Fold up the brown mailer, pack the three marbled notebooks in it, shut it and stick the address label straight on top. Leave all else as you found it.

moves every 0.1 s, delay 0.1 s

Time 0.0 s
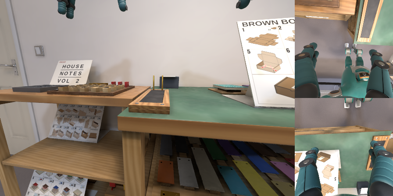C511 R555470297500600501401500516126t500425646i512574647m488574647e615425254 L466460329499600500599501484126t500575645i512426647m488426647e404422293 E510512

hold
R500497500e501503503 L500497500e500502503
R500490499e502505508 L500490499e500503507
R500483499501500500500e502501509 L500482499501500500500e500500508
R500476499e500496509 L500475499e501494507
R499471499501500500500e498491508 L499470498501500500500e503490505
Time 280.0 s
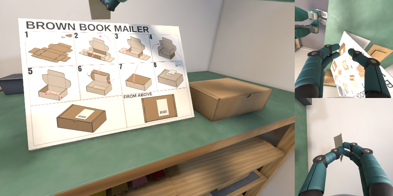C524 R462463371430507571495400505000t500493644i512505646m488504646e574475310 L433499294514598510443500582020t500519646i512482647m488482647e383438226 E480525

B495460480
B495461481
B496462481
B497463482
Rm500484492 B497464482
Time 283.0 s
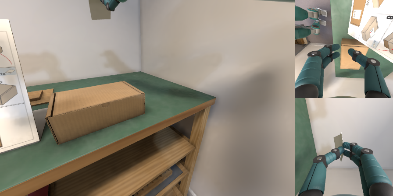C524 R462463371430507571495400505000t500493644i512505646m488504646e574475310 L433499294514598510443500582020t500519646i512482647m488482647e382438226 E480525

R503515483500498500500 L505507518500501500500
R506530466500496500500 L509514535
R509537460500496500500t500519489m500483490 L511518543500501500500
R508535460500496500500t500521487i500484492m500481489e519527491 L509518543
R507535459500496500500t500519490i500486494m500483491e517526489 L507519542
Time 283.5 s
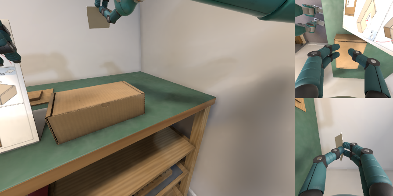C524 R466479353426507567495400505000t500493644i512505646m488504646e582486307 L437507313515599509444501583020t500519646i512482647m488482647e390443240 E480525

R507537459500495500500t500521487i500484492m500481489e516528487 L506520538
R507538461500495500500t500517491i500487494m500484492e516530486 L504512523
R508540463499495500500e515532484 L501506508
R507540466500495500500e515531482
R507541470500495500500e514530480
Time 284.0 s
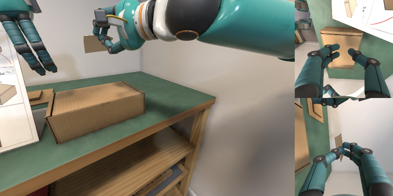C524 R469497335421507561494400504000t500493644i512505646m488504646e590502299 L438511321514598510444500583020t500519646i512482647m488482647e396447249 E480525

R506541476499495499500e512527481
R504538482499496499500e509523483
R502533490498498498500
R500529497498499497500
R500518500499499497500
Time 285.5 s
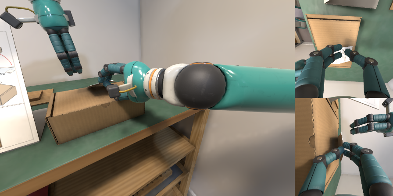C524 R471523327419513557490401508000t500493644i512505646m488504646e593516289 L449517337509599506445500583000t500506641i512491644m488492644e418453264 E480525

Rt500523486i500483491m500480489 L525530520499500502500
Rt500525484i500481489m500478487 L517526509
Ri500481490 L509518501
L502509499
L500504499
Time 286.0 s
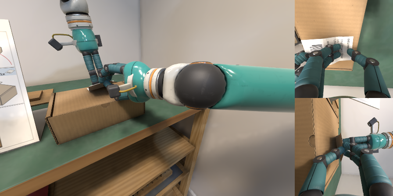C524 R471523327419513557489401508000t500493644i512505646m488504646e594516289 L457528342507600505445500583015t500517645i512484647m488485647e429461269 E480525

L500501500m500499500
hold
hold
R499500499501502500500 L500500500500501500500m500498500
R498500499501503501500 L500500500500503500500
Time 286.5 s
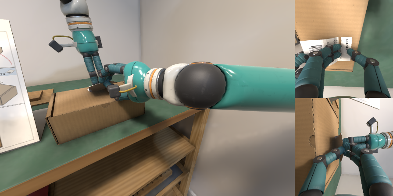C524 R471522327420513558489401507000t500493644i512505646m488504646e593516289 L457528342508600505446500584015t500517645i512484647m488485646e429462269 E480525

R497500498500504501500 L500500500500504500500
R497500498500504500500 L500500500500504500500m500498501
R498500499500503500500 Lm500497501
hold
hold
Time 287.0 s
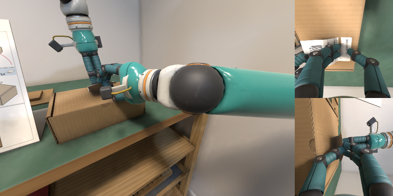C524 R470522326422513562490401508000t500494644i512505646m488504646e591519289 L457528342508600504449500586015t500517645i512484647m488484646e429462269 E480525

Rt500515492i500488494m500486493
Rt500503499i500498499m500497499 Lm500498501
Rt500499500i500501500m500501500
Rt500498500i500502500m500503500
Rt500496500i500503500m500504500
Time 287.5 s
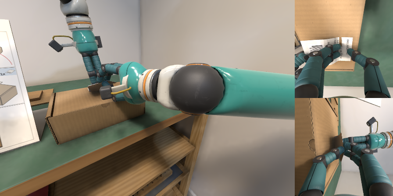C524 R470522326422513562490401508000t500492645i512507647m488506646e591519288 L457528342508600504449500586016t500517645i512484647m488483647e429462269 E480525

Rt500493500i500508500m500508500
Rt500486501i500512500m500512500 Lm500501499
Rt500484501
Rt500484501i500506500
Rt500486500
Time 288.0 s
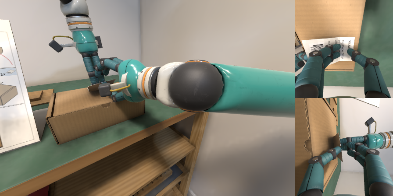C524 R470521327422512562490401508019t500482645i512518647m488518646e590518289 L457528342508600504449500586016t500517645i512484647m488484646e429462269 E480525

Rt500487500
hold
Rt500490501
R502510500
R504510497 L500500501
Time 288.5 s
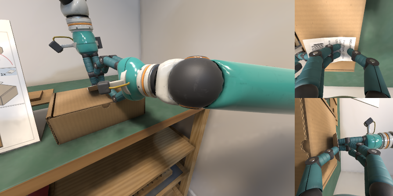C524 R470520327422513562490401508025t500477645i512519647m488519646e590518290 L457529342508600504449500586016t500517645i512484647m488484646e429462269 E480525

R508511491t500492501 L500501501
R515510488500502501500e513509487 L500503501
R524507493500507501500e516509485 L501505501
R529498506501512501500t500497500e514507486 L501503501
R532490520502516501500t500501500e510503491
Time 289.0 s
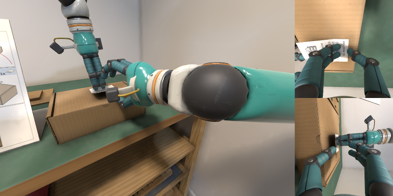C524 R479522325429514569490401510032t500470646i512519647m488519646e595520285 L457529342508600504449500586015t500517645i512484646m488484646e429463269 E480525

R532486528501518501500t500503500e506500497 L499499500
R532485531500519500500t500505499e502499500 L499492500
R531483529500519500500t500505499e499498502 L502488494501501500500
R528482525501518500500t500505499e497497504 L508491478
R526483522501517500500t500505500e495497505 L512500465500500500500e471482488
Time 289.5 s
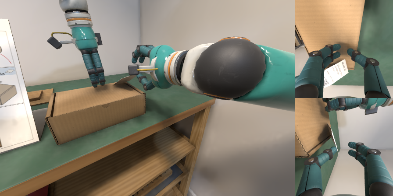C524 R496513340455512588494401511026t500475645i512519647m488519646e597518286 L459526338508600505450499587016t500517645i512484647m488484646e424458267 E480525

R526480522500517500500e493496507 L513507464
R528478524500518500500t500503500e492495509 L511512469
R520486517500513500500 L507511481499500500500
R508495507
L508496505
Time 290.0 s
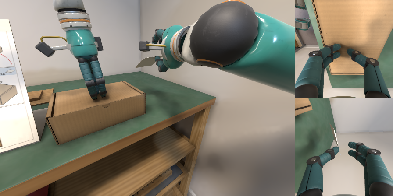C524 R508505349477512597497401512022t500480645i512519647m488519646e594516289 L464529326507600505450500586016t500517645i512484647m488484646e416455264 E480525

L517491512
Rt500499500 L520496513
L515507510
L507510505
L502504503
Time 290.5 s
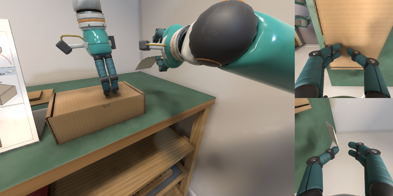C524 R508505349477512597497401512023t500479645i512519647m488519646e594516289 L471530330507600504450500586015t500517645i512484647m488484646e424457267 E480525

L492496513
L482491527
Rt500499500 L479497532
L482507529
L489510517
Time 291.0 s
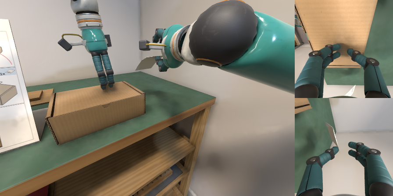C524 R508505349477512597497401512024t500478645i512519647m488519646e594516289 L462529343508600504450501586015t500516645i512484647m488484646e433463270 E480525

L495503506
L490497496
L482492489e472485492
L481496488
Rt500501500 L486505490
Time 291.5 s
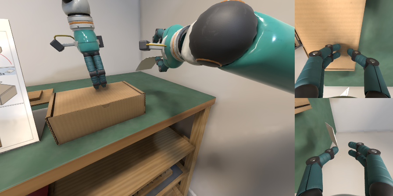C524 R508505349477512597497401512024t500478645i512519647m488519646e594516289 L456528341507600505450499586016t500517645i512484647m488484646e426460268 E480525

L493509494
L498503498
L502487495501499498500
L505468489502497496500
L504457483503496495500
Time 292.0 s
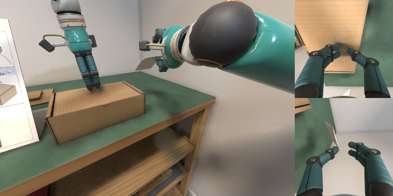C524 R508505349477512597497401512023t500479645i512519647m488519646e594516289 L456521336511599507447499585016t500517645i512484647m488484646e419456265 E480525

L501459477503496495500e472471481
L492464474502497497500e471473478
L484466472e472476476
L479469471e473480475
L478469472
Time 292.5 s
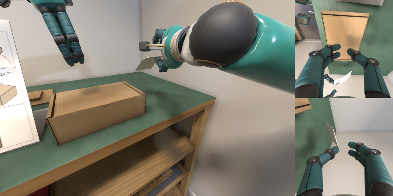C524 R508505349477512596497401512023t500479645i512519647m488519646e594517288 L450504323514598511444499583016t500517645i512484647m488484646e403443253 E480525

L485479481
L495491492
Rt500499500
hold
hold
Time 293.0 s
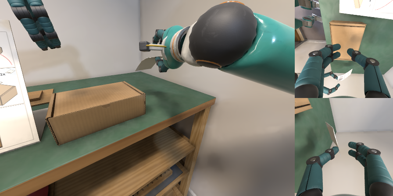C524 R508505349477512597497401512024t500478645i512519647m488519646e594517288 L447498318514598510444499583016t500517645i512484647m488484646e399440248 E480525

hold
hold
R488500491
R476500482500499500500t500501500
R471500478e470511505
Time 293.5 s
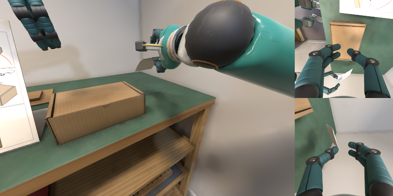C524 R503505345476512596497401512024t500478645i512519647m488519646e589519289 L447498318514598510444500583016t500517645i512484647m488484646e399440248 E480525

R471501479500499500500e470509505
R471500479500498500500e469509503
R471501479e468509501 L500500500
R472501479500499500500e468508500
R472502480500499500500e469507499
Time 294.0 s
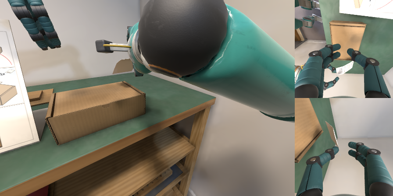C524 R486505333474512596497401512023t500478645i512519647m488519646e572524290 L447498318514598510444499583016t500517645i512484647m488484646e399440249 E480525

R473505482500498500500e472507497
R474507483e474507496
R477509485500499500500e477506495
R480511488
R486513493500499500500
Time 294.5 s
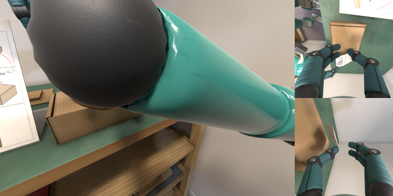C524 R474509325472512595497401511023t500478645i512519647m488519646e559527288 L447498318514598510444499583016t500517645i512484647m488484646e399440249 E480525

R493515497
R498510500
hold
R500500500
Rt500499500
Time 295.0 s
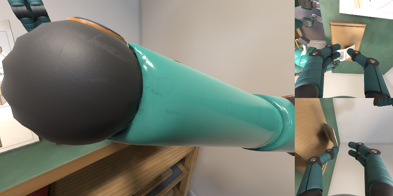C524 R472513325471512595497401511023t500478645i512519647m488519646e558529287 L447498318514598510444500583016t500517645i512484647m488484646e399440249 E480525

hold
hold
hold
hold
hold
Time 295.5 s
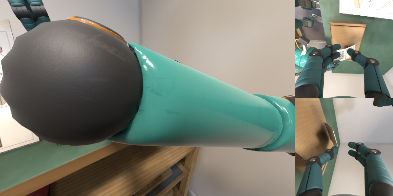C524 R472513324471512595497401511024t500478645i512519647m488519646e558529287 L447498318514598510444500583016t500517645i512484647m488484646e399440249 E480525

R500505499 L504513517498500502500
R500511499t500501500 L508526534497500504500
R500514500 L511533542497500504500
R500512499 L512531542498500504500e546522532
R500507498 L515533536499500503500e547524528
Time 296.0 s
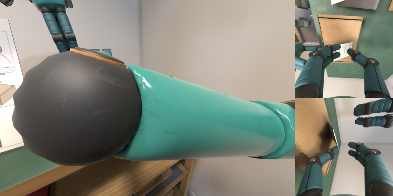C524 R472519324472512595497401511023t500478645i512519647m488519646e559531284 L451512336508600505444501583016t500517645i512484647m488484646e415449262 E480525

L519534529500500502500e543526522
L516534518e529524514
L512530508
L506521501
L503515499
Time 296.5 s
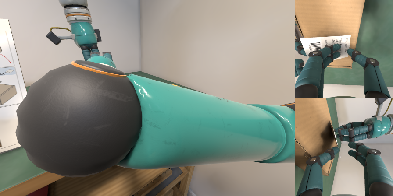C524 R472518324471512595497401511023t500478645i512519647m488519646e559531284 L458526342507600505445500583016t500517645i512484647m488484646e429460269 E480525

L501511499
L501509499
L501505500
L500502500
hold
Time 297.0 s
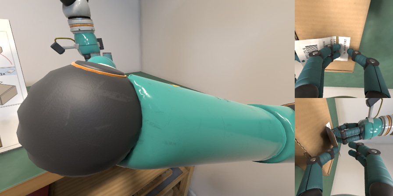C524 R472519324471512595497401511023t500478646i512519647m488519646e559531285 L458529342507600505445500583016t500517645i512484646m488484646e428462269 E480525

hold
hold
hold
L500504500
R500500500 L500505500i500499501
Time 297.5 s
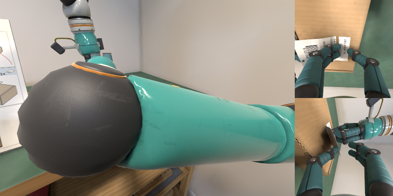C524 R472519324471512595497401511023t500478646i512519647m488519646e559531285 L458530342507600505445500583015t500517645i512484646m488484646e428462269 E480525

R503498496
R506496491e503499501
R508494489
R509493488500500500500
R509494487t500507498 Lt500501500
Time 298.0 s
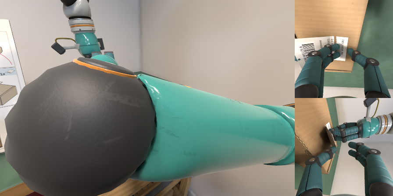C524 R475517319471512595497401512031t500471647i512519647m488519646e561531284 L459529341507600504445500583018t500517645i512480647m488484646e429462269 E480525

R509493487t500510497 Li500504500
R506495491t500511497 Li500505500
Rt500512496 Li500506500
Rt500509497
R500499500
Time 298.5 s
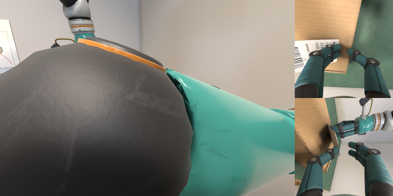C524 R477516316471512595497401512019t500482644i512519647m488519646e561532283 L458530342507600505444500583016t500518645i512486646m488484646e429462269 E480525

Rt500501500 Lt500499500
Li500499501
Rt500498501
Rt500497501 L499496501i500498502
Rt500496501 L499485500
